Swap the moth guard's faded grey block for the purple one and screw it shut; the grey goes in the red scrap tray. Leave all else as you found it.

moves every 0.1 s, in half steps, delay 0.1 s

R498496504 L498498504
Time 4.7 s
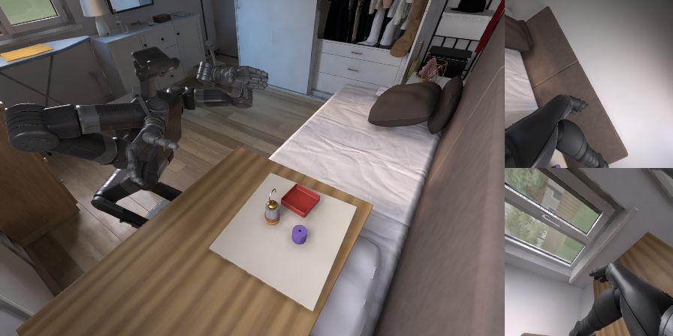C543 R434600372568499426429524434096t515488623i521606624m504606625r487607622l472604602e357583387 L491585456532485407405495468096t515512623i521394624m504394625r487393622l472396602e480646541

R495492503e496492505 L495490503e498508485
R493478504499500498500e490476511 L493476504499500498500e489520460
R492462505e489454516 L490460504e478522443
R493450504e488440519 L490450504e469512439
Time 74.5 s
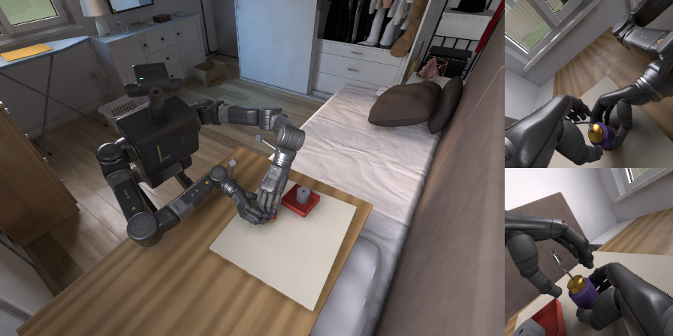C543 R505679394592540495498493400040t516519624i521575625m504575625r488573621l473569609e403673372 L505663392500600499555501584057t515489624i521418625m504417625r488417622l472415609e509640482

L501490460
L500496469
L499498484
L499498494
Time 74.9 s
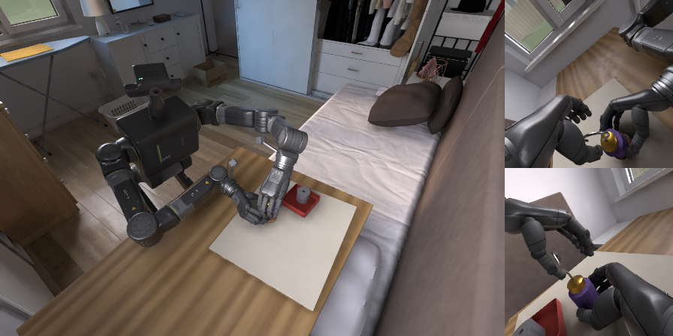C543 R505679394592540495498493400040t516519624i521575625m504575625r488573621l473569609e403674372 L506661385500600500555501584057t515489624i521418625m504417625r488417622l472415609e504638475

hold
hold
L499498498
L500498488500494500500
L497498476500488500500
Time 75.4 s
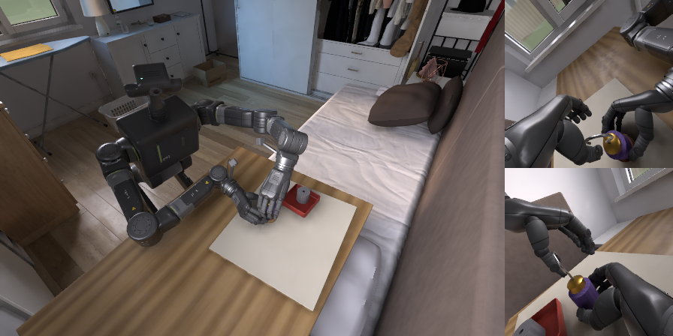C543 R505679394592540495498493400040t516519624i521575625m504575625r488573621l473569609e403674372 L506661384500600499554501584057t515489624i521418625m504417625r488417622l472415609e504638473

L481498470500484500500e487488482
L464498473500480500500t500499500
L455498493502478499500t500498500
L460500516500478500500
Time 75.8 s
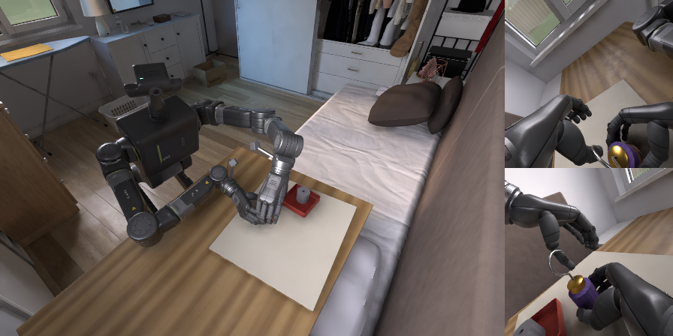C543 R505679394592540495498493400040t516519624i521575625m504575625r488573621l473569609e403673372 L501661379500600500544500590057t514490624i521418625m504417625r488417622l472415609e503636473

L477500538500478500500t501498500
L496500550500478500500t502499500
L523498547500476500500
L541498536500476500500
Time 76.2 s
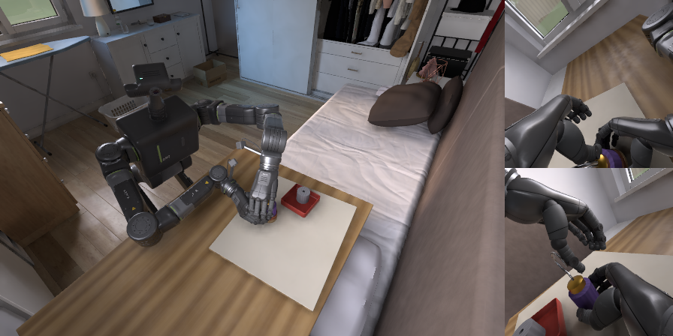C543 R505679394592540495498493400040t516519624i521575625m504575625r488573621l473569609e403673372 L498661386500600500529500596054t515487624i521418625m504417625r488417622l472415609e509636484

Rt497534489 L555498515500478500500t500502500
L557500493500480500500e498494497
L547500470500478500500t499502500e487490475
L530498453500478500500t498502500e477490460
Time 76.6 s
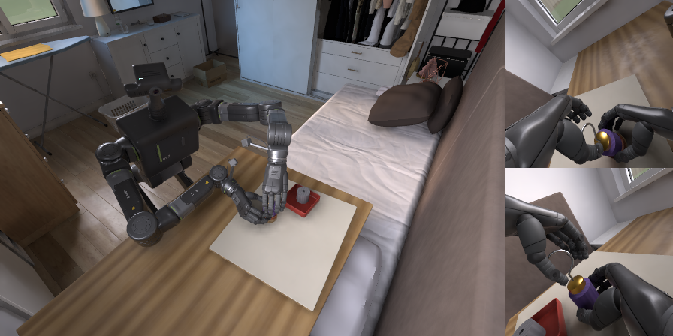C543 R505679394592540495498493400040t516519624i521575625m504575625r488573621l473569609e403674372 L509662388500600500513500599056t517488624i521418625m504417625r488417622l472415609e509635485

L501498450499478498500
L481500455499478498500
L462498474500478500500t499498500
L455498495500478500500
